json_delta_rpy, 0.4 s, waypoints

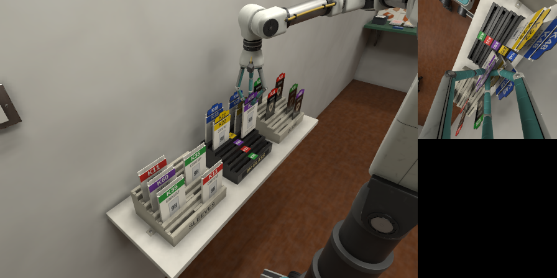R 490 -295 236, -2 -7 -100, 100 0 -2, 2, tips 0 -12 199, 4 3 199, -5 3 198. Base. Camera 65 448 698, 51 -61 -60, -76 -65 0

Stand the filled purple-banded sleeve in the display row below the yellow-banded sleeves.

{"arm": {"position": {"x": 0.9, "y": 2.2, "z": -9.6}, "rotation": {"roll": -0.7, "pitch": -0.3, "yaw": 0.7}, "grip": 0.02, "thumb": {"thumb_x": 0.0, "thumb_y": 14.0, "thumb_z": -5.0}, "index": {"index_x": -13.0, "index_y": -10.0, "index_z": -6.0}, "middle": {"middle_x": 14.3, "middle_y": -9.3, "middle_z": -6.4}}, "base": {"forward": 0.0, "left": 0.1, "turn_left": 0.0}}
